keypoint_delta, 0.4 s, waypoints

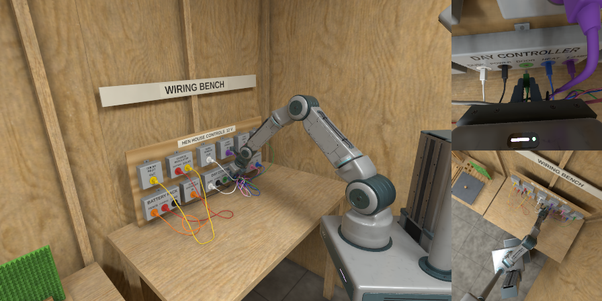R 1 563 1252, -41 81 41, 70 0 71, 12. Base. Camera 658, -2 31 95, 100 5 0

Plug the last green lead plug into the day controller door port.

R501511501507500509491501492 B500500500
